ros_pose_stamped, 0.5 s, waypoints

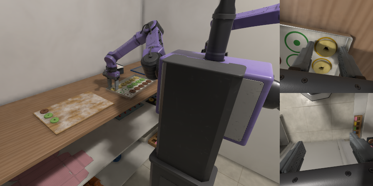R 355 56 267, 0 0 -100, 0 100 0, 94. L 223 654 29, 1 0 -100, -1 100 0, 53. Base. Camera -547 -98 534, 74 50 -46, 57 -82 2
right_pose: {position: {x: 0.3550, y: 0.0560, z: 0.2668}, orientation: {x: 0.000, y: -1.000, z: 0.000, w: 0.000}}
right_gripper: {position: 0.0940}
left_pose: {position: {x: 0.2234, y: 0.6535, z: 0.0292}, orientation: {x: -0.006, y: 1.000, z: 0.001, w: 0.003}}
left_gripper: {position: 0.0529}
base: {forward: 0.0000, left: 0.0000, turn_left: 0.000}

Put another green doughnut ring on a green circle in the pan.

right_pose: {position: {x: 0.3547, y: 0.0557, z: 0.2669}, orientation: {x: 0.000, y: -1.000, z: 0.000, w: 0.000}}
left_pose: {position: {x: 0.0654, y: 0.6513, z: 0.0665}, orientation: {x: -0.016, y: 1.000, z: 0.001, w: 0.000}}
